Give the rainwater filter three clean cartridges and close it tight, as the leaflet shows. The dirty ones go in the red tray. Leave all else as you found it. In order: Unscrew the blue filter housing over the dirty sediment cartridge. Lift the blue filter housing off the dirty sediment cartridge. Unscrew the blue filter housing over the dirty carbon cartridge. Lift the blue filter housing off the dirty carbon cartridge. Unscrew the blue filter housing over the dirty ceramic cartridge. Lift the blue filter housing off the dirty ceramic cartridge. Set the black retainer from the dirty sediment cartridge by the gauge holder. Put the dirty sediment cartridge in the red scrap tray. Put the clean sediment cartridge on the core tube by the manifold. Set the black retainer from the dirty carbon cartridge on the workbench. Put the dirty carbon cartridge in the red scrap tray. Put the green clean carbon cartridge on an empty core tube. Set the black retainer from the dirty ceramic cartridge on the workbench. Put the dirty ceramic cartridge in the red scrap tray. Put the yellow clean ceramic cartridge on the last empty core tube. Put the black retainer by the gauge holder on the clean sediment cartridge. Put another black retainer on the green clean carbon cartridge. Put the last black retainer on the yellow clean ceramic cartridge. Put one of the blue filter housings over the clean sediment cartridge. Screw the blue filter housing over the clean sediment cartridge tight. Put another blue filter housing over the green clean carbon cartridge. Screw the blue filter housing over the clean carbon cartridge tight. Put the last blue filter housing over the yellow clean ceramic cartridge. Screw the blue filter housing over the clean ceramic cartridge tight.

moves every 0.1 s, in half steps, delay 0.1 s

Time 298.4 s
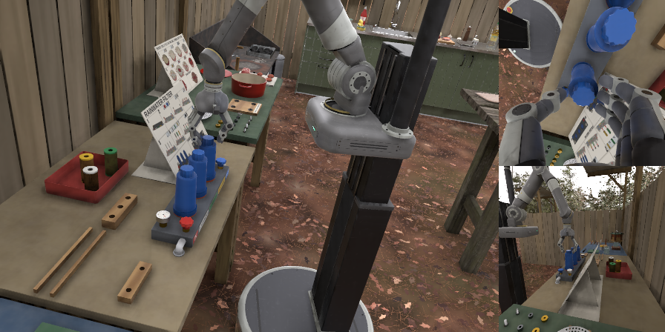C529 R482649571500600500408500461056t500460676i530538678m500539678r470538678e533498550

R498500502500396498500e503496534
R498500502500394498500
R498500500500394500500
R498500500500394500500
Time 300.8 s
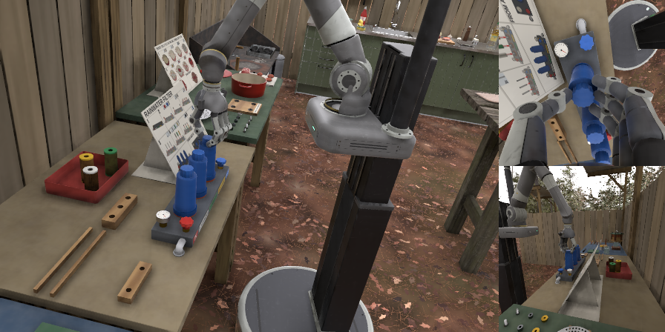C529 R481649571500600500588500453036t500472675i530524676m500532679r470524676e536497571

R502498500500568500500t500517494r500494499
R504498500500598500500m500483496
R504498500500608500500t500517495m500482496r500497500
R502498498502608500500i500498500
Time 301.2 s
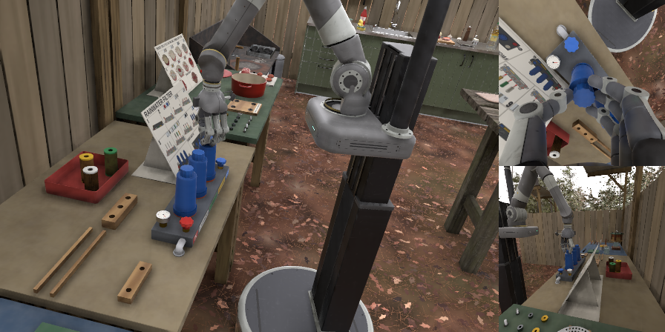C529 R482650572500600499540499408035t500473675i530518675m500532679r470518675e535497566

R502498498502608500500e494498452
R502498498502608502500
R500500498502606502500m500480495
R500500498500606500500
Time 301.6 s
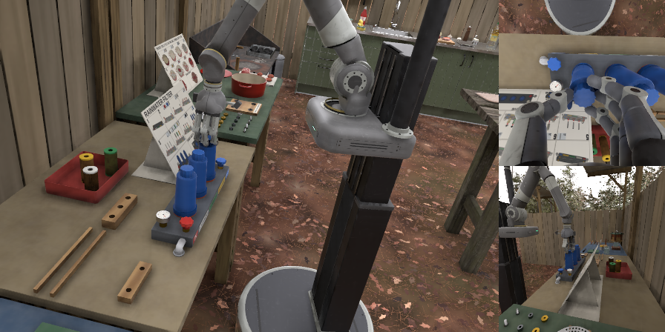C529 R483650572500600500459500409035t500474676i530517675m500533679r470517676e534497557

R498500498500608500500
R498500498502608500500
R498500498502608500500e493508448
R496500500502608500500
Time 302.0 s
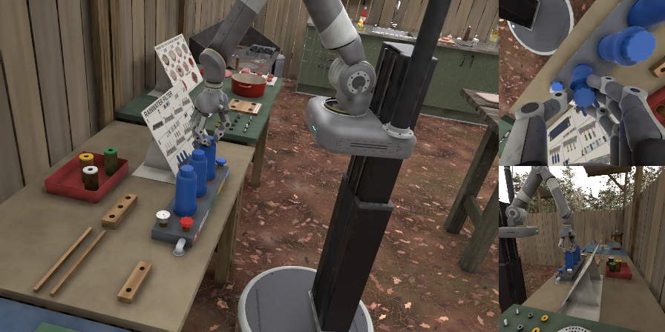C529 R483650571500600500405500469035t500474676i530517675m500533679r470517676e532498548

R496500500502608500500
R496500502500608500500
R496500502500606500500
R496500504502608500500
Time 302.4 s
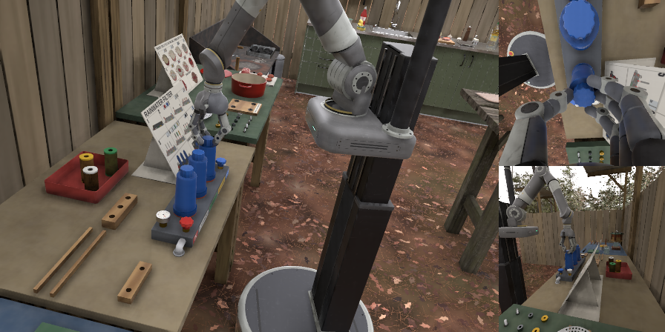C529 R483650570500600499413500549035t500474676i530517675m500533679r470517676e531501538

R496500504502608500500e493522442
R498500504500608500500
R499498506500608500500
R501500506500608500500
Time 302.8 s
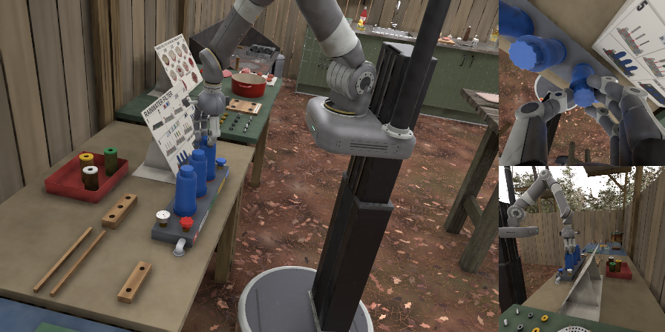C529 R482650570500600500478500597035t500474676i530517675m500532679r470517676e530506526

R501500506502608500500e491536441
R501500506500608498500
R503500506500608500500
R503500506500608500500
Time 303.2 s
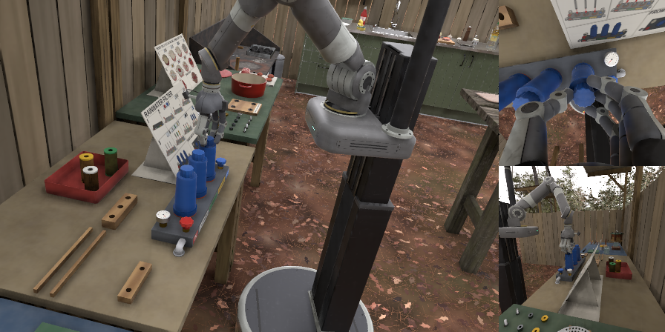C529 R481650570500600500557500582035t500474676i530517675m500532679r470517676e528514514

R505500506500608500500
R504500504500608500500e493554444
R504500504500606500500
R504500504500606500500
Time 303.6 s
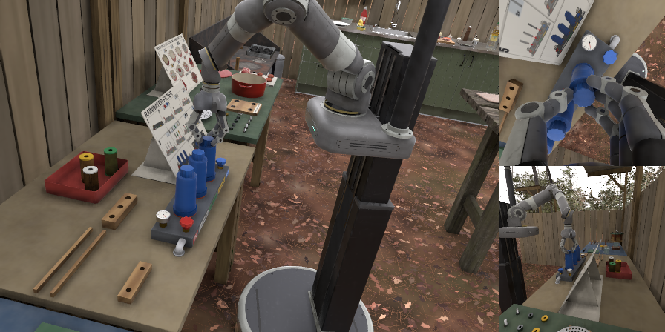C529 R481650571500600500599500513035t500474676i530517675m500532679r470517676e526525502

R504500502500608500500
R504500502500608500500
R506500503500610500500
R507500505500586500500
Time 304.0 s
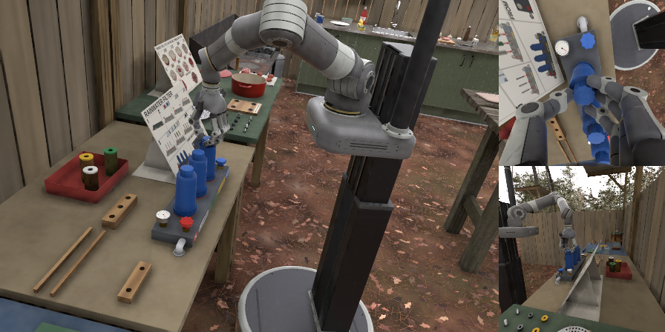C529 R481650571500600500572501430035t500474676i530517675m500532679r470517676e525538493

R506500503500540500500
R508500505500512498500
hold
hold
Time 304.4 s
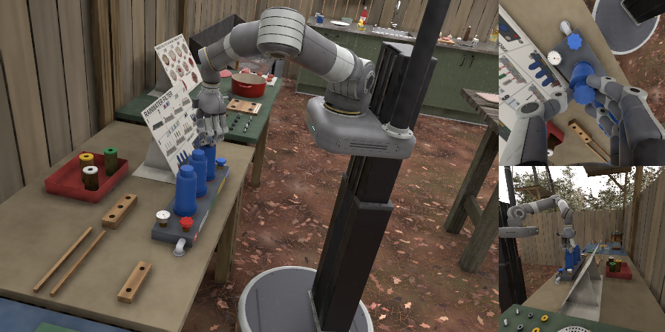C529 R481650571500600500565500424035t500474676i530516675m500532679r470517676e525540492

Rt500508497m500490498
Rt500499500m500499500
Rt500498500i500502500m500501500r500502500
R508494503t500498500i500503500m500503500r500503500
R504470502t500497500i500505500m500504500r500505500
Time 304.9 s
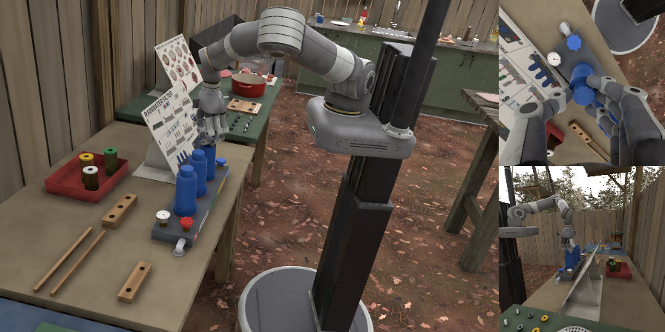C529 R482649571500600500564500423039t500471676i530518675m500534679r470518676e525540492

R502446500500498500500t500493500i500512501m500507499r500511501
R506440499500488500500t500484500i500521502m500513499r500520502
R512444499500478500500t500478500i500528502m500520499r500527502
R518452498500472500500t500473500i500531502m500524500r500531502
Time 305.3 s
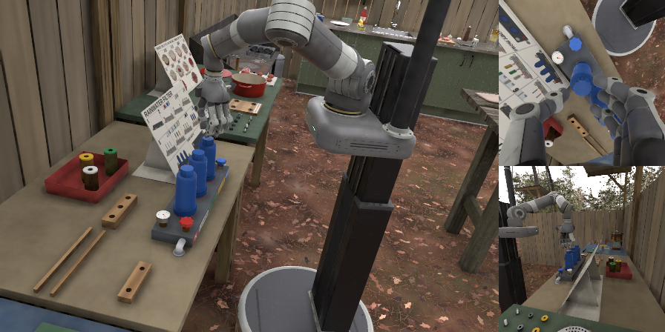C529 R483637571500600500571500429063t500459676i530536677m500546679r470536677e531530493

R524460498500468498500t500478500i500524501r500524501
R526464496500466498500m500508499r500515500
R526464496500466500500m500501499
R526464496500466500500
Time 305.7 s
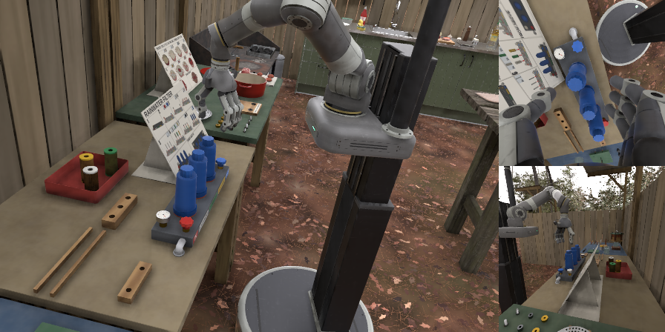C529 R488628570499600500587501450100t500438676i530559678m500561678r470559678e539519495

R528464498500468498500m500499500
R526464496500468498500
R524466496500470500500
R522472496500474500500
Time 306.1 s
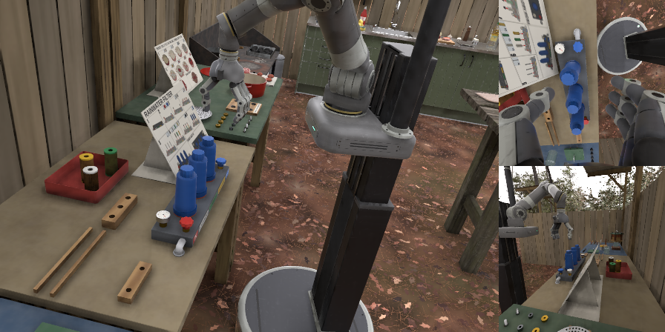C529 R494620569499600500596501473100t500437676i530560678m500561678r470560678e549509498

R516478499500480498500
R508488499
hold
hold
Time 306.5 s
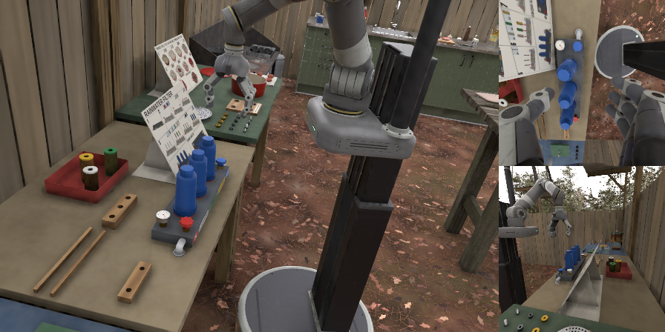C529 R496617569500600500598500482100t500437676i530560678m500561678r470560678e552506499

hold
hold
hold
hold
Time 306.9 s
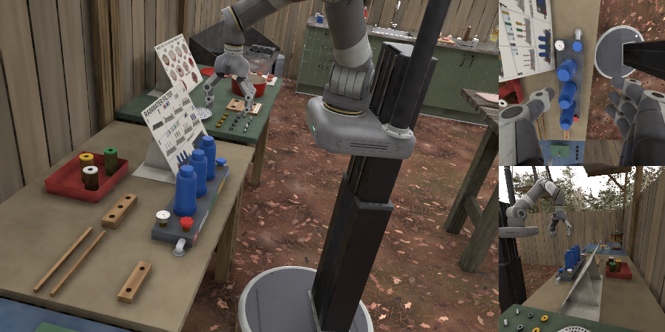C529 R497617569500600500598500482100t500437676i530560678m500561678r470560678e552506499

hold
hold
hold
hold
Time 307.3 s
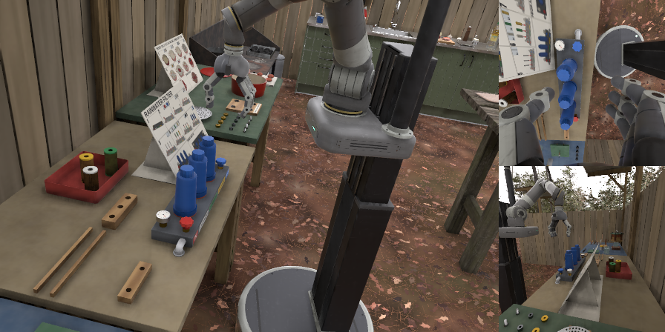C529 R496617569500600500598500482100t500437676i530560678m500561678r470560678e552506499

done
